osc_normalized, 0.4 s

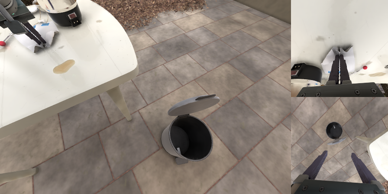R 374 -148 1035, 0 0 -100, 0 100 0, 80. L 408 495 798, 24 39 -89, -86 51 0, 3. Camera 162 17 1025, 45 12 -89, 25 -97 0

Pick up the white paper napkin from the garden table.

[0.000, 0.000, 0.000, 0.000, 0.000, 0.000, -1.00, -0.077, -0.146, 0.208, -0.036, 0.031, -0.003, 0.99]
